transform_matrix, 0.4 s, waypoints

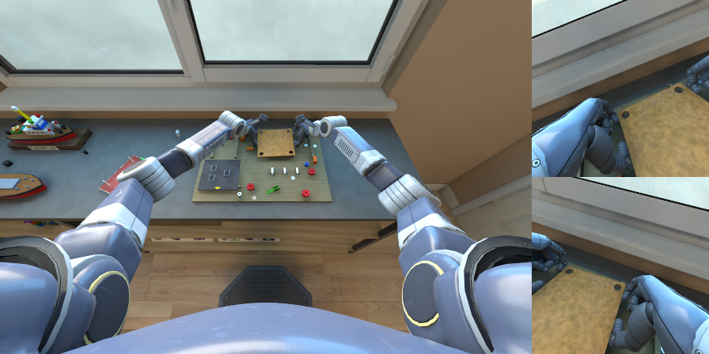R 688 -122 24, 1 41 -91, 100 0 1, 20, tips 15 23 106, 17 71 107, 6 44 74, -10 40 66, -22 39 60. L 699 41 18, 2 -31 -95, -100 -5 -1, 20, tips 15 -23 107, 17 -72 108, 6 -43 74, -10 -40 66, -21 -39 60. Base. Head 0 57. Camera 105 0 630, 54 0 -84, 0 -100 0
right matrix: -0.003 1.000 0.009 0.688 0.910 -0.001 0.414 -0.122 0.414 0.010 -0.910 0.024; gripper: 0.020; thumb: 0.015 0.023 0.106; index: 0.017 0.071 0.107; middle: 0.006 0.044 0.074; ring: -0.010 0.040 0.066; little: -0.022 0.039 0.060
left matrix: 0.045 -0.999 0.022 0.699 -0.948 -0.050 -0.315 0.041 0.316 -0.007 -0.949 0.018; gripper: 0.020; thumb: 0.015 -0.023 0.107; index: 0.017 -0.072 0.108; middle: 0.006 -0.043 0.074; ring: -0.010 -0.040 0.066; little: -0.021 -0.039 0.060
base: 0.000 0.000 0.000
head: 0.000 1.000

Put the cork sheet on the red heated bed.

right matrix: 0.028 0.999 0.025 0.685 0.850 -0.038 0.525 -0.120 0.525 0.007 -0.851 0.042; gripper: 0.021; thumb: 0.018 0.021 0.107; index: 0.017 0.071 0.108; little: -0.021 0.039 0.060
left matrix: 0.013 -1.000 0.005 0.702 -0.858 -0.014 -0.513 0.035 0.513 0.002 -0.858 0.041; gripper: 0.021; thumb: 0.019 -0.023 0.107; index: 0.016 -0.071 0.108; middle: 0.006 -0.043 0.075; ring: -0.010 -0.041 0.067; little: -0.021 -0.038 0.059
